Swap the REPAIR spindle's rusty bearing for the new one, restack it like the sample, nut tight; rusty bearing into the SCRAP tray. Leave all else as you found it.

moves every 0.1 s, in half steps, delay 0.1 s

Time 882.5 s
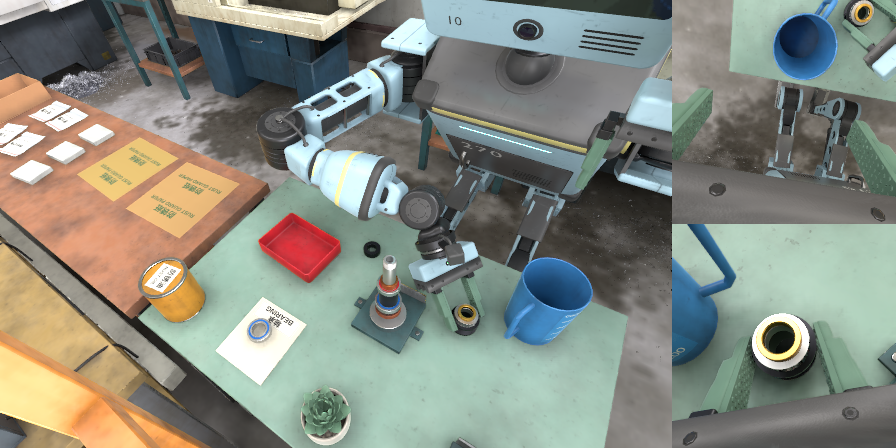C548 R541649328531570435410500457047e462601407 L580579330499600499419500559110e642562304

Re500504500
R498504501
hold
hold
R500502500500500500510
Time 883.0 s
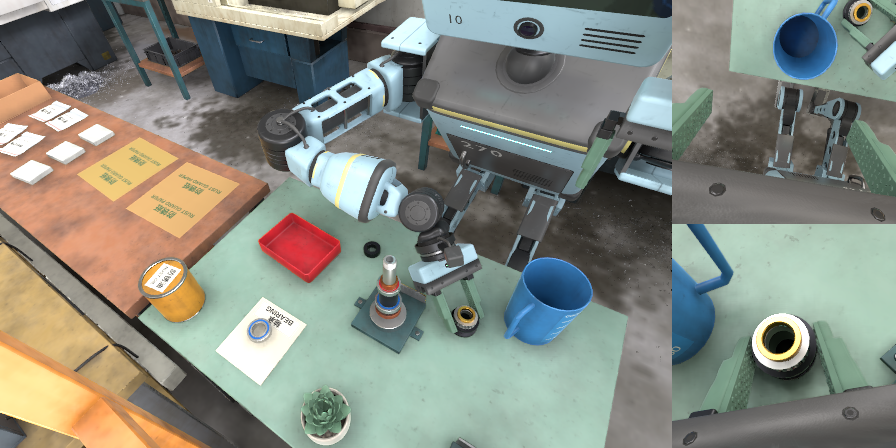C548 R541650328531569435410500457047e462602407 L580579331499600499419500559110e642562304

R500500500500500500514
hold
R498498501
R496490508
R491478519
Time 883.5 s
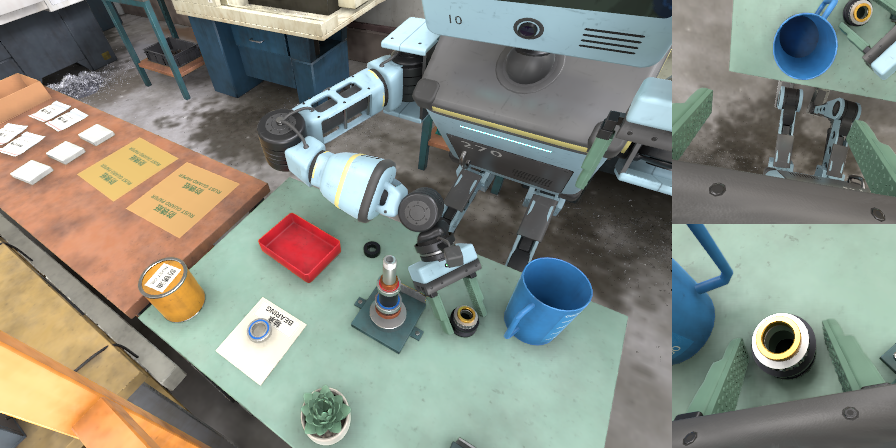C548 R541650328531569435410500457061e462602407 L580579331499600499419500559110e642562304

R481462533
R471450545500500500496e472460547
R456446556e464452567
R445448564e461456587
R436450565e464462599
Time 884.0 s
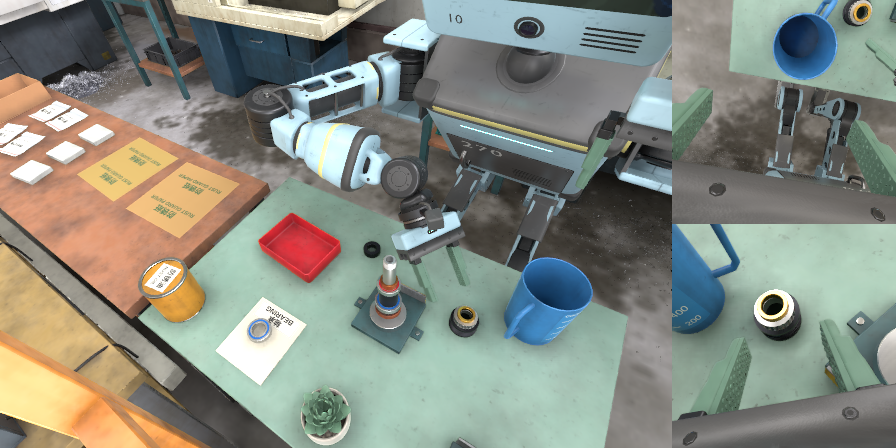C548 R533638339531569435410500457057e455594418 L580579331499600499419500559110e643562304

R433450562501500502500e467466606
R432452546e477470599
R432456521e486476581
R432460484e496482542
R438466453e501488504
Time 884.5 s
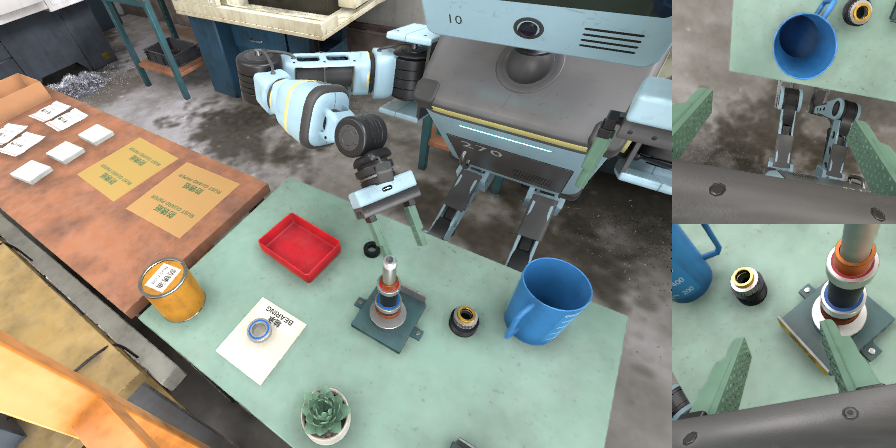C548 R515625351531570435410500457057e448585443 L580579331499600499419500559110e642562304

R452474439e504492478
R468486441e504498468
R490498451e506496464
R504508458
R512512465
